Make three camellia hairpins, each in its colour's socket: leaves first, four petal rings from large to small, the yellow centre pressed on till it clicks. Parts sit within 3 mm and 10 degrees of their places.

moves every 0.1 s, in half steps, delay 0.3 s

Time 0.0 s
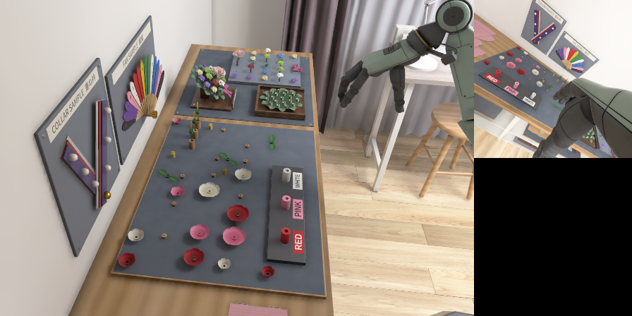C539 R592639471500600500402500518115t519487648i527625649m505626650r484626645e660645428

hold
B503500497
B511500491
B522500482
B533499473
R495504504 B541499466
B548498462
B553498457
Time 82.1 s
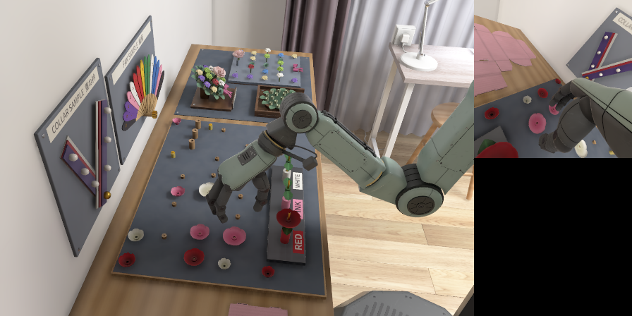C539 R509679414499600499406499466066t520514649i531598650m508599650r487549580e610665420

hold
R500502500
hold
hold
hold
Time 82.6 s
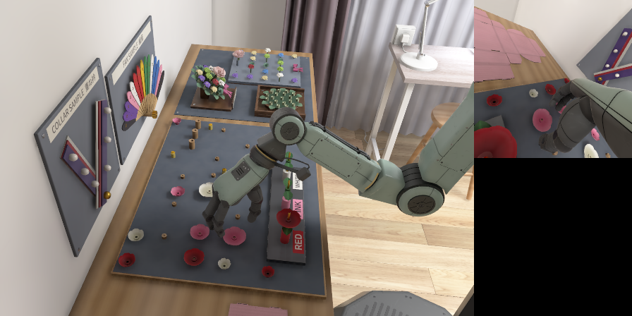C539 R508688414499600499410499455066t520514649i531598650m508599650r487549580e612665421

R500508490501492502500
R499516483501486502500
R499524486500490500500
R499530493
R500528497
R500518500
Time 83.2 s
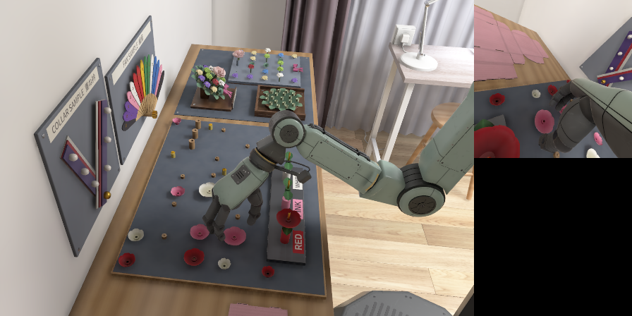C539 R508690412498600500413498451066t520514649i531598650m508599650r487549580e612665421

R501508502
hold
hold
hold
Rt500504500i500497500m500496500
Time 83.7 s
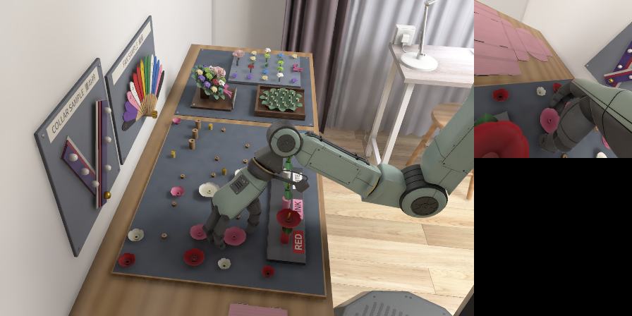C539 R508696411499600499414498449066t520514649i531598650m508599650r487549580e613665420

Rt500507500i500493500m500493500
Rt500510500i500490500m500490500
Rt500511500i500489500m500495500
Rt500498500i500495500m500499500
Rt500501500i500500499m500498499
Rt500506499i499499499m500496498r500500497
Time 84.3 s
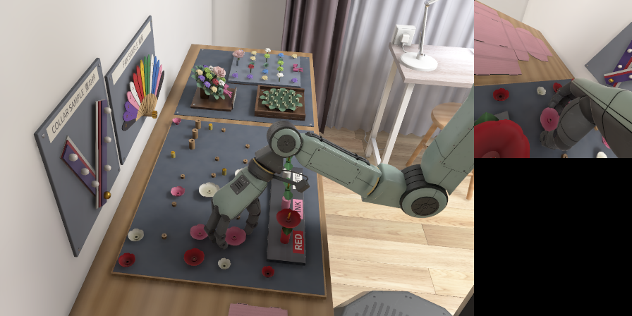C539 R508696411499600499414498450052t520520649i531591650m508591650r487549580e613665420

Rt501509499m500496499r500500496
Rt501509499i500497500
Rt500508499m500496500r500500497
Ri500496500m500495499r500500497
Rr500500497
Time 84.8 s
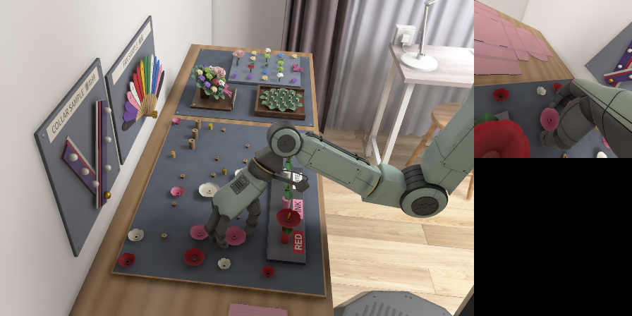C539 R508696411498600499414498450051t520520649i530590650m508591650r487549576e613665420

Rr500501497
R500490500500502500500r500501497
R501470502500504500500
R512448509500508500500r500501497
R527432522500512500500
